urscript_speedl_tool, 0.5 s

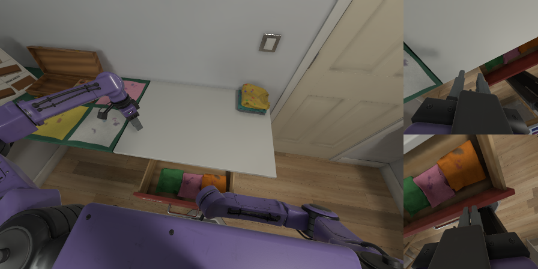R 37 702 96, 4 99 11, 92 0 -39, 7. L -294 549 403, 10 99 -10, 68 -14 -72, 29. Base. Head 9 57. Camera 1520, 0 84 54, 100 0 0

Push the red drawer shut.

speedl(in_tool([-0.080, 0.022, 0.078, 0.07, 0.21, -0.37]), a=5) # right
rq_move(255) # right
speedl(in_tool([0.000, 0.000, 0.000, 0.00, 0.00, 0.00]), a=5) # left
rq_move(175) # left
set_base([0.000, 0.000, 0.000])
set_head([0.00, 0.00])
